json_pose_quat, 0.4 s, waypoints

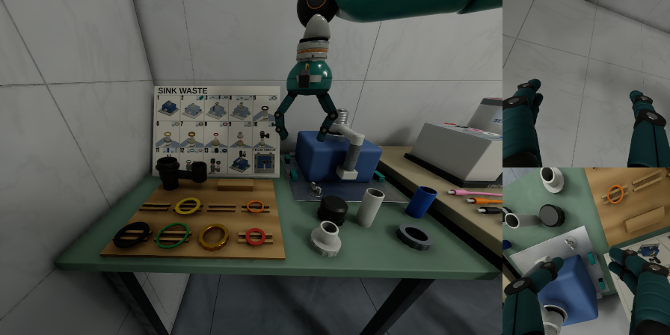R 478 -328 159, -3 0 -100, 73 68 -3, 67, tips 0 -43 145, 12 41 146, -12 41 147. L 357 34 901, 91 40 -10, 0 -22 -97, 126, tips 0 75 145, 12 -74 147, -12 -74 147. Base. Head -27 29. Camera 186 -42 280, 78 -40 -48, -46 -89 0
{"right": {"position": [0.478, -0.328, 0.159], "rotation": [0.015, -0.399, -0.917, 0.008], "gripper": 0.067, "thumb": [0.000, -0.043, 0.145], "index": [0.012, 0.041, 0.146], "middle": [-0.012, 0.041, 0.147]}, "left": {"position": [0.357, 0.034, 0.901], "rotation": [0.522, -0.658, 0.340, -0.424], "gripper": 0.126, "thumb": [0.000, 0.075, 0.145], "index": [0.012, -0.074, 0.147], "middle": [-0.012, -0.074, 0.147]}, "base": [0.000, 0.000, 0.000], "head": [-0.474, 0.498]}

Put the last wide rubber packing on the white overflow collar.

{"right": {"position": [0.487, -0.193, 0.119], "rotation": [0.006, -0.496, -0.868, 0.004], "thumb": [0.000, -0.042, 0.145]}}
